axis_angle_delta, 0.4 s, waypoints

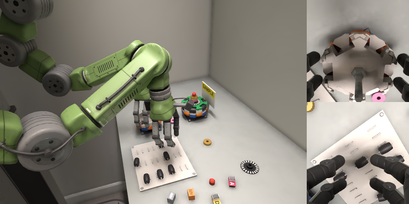R 413 -79 93, 7 -5 -100, -55 -84 0, 33, tips 18 -25 147, 18 25 147, -18 24 146, -18 -24 146. L 381 114 60, 0 0 -100, 50 87 0, 104, tips 18 61 148, 18 -59 148, -18 -59 148, -18 60 147. Base. Camera 293 -544 513, 15 85 -51, 97 -24 -10

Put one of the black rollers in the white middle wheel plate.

right position: -1.0 -0.8 -1.8; rotation: -0.11 -0.11 -0.99 25.1; gripper: 3.3; thumb: 0.0 0.0 0.0; index: 0.0 0.0 0.0; middle: 0.0 0.0 0.0; ring: 0.0 0.0 0.0
left position: 4.2 0.0 2.5; rotation: 0.00 0.00 1.00 17.4; gripper: 12.2; thumb: 0.0 0.8 0.0; index: 0.0 -0.9 -0.1; middle: 0.0 -0.9 -0.1; ring: 0.0 0.9 0.0
base: 0.0 0.0 0.0
